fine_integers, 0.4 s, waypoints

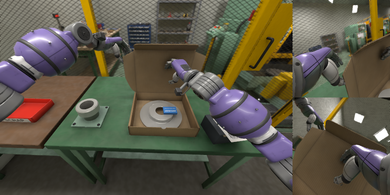R 661 -111 214, 69 23 -69, 66 19 73, 59, tips 15 10 125, 21 83 126, 4 84 125, -13 82 121. L 728 96 272, 21 -49 -85, -88 29 -38, 44, tips 10 -18 124, 21 -77 125, 4 -77 126, -13 -78 121. Base. Head 0 39. Camera 176 1 460, 78 0 -63, 0 -100 0
66134,-11142,21404,15140,20283,8951,5880,1516,979,12461,2123,8350,12563,411,8369,12549,-1261,8244,12141,72781,9614,27160,16195,-24368,8225,4421,980,-1753,12358,2089,-7681,12548,384,-7667,12551,-1268,-7761,12137,0,0,0,-10,6809

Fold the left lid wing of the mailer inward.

66232,-11271,21420,15144,20295,8959,5870,1523,918,12432,2119,8364,12563,409,8405,12529,-1287,8470,12163,70233,5816,26994,16034,-23840,7870,4484,1956,-1702,12504,2086,-7665,12546,389,-7612,12496,-1271,-7764,12134,2,-4,1,-10,6801
